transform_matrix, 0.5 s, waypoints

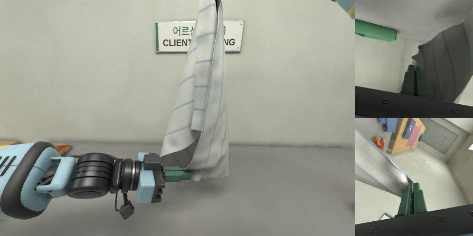R 566 -67 616, 15 97 -21, -64 26 72, 3. L 532 -2 183, 35 -90 -24, 93 35 6, 2. Base. Head 3 17. Camera 246 5 424, 95 5 -30, 5 -100 0
right matrix: -0.752 -0.641 0.153 0.566 -0.024 0.258 0.966 -0.067 -0.659 0.723 -0.209 0.616; gripper: 0.003
left matrix: -0.034 0.934 0.355 0.532 0.246 0.352 -0.903 -0.002 -0.969 0.057 -0.242 0.183; gripper: 0.002
base: 0.000 0.000 0.000
head: 0.050 0.302

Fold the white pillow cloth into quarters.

right matrix: -0.730 -0.637 0.246 0.572 0.010 0.349 0.937 -0.088 -0.683 0.687 -0.249 0.600; gripper: 0.001
left matrix: 0.005 0.943 0.333 0.541 0.338 0.311 -0.888 0.025 -0.941 0.117 -0.317 0.197; gripper: 0.000
head: 0.050 0.304
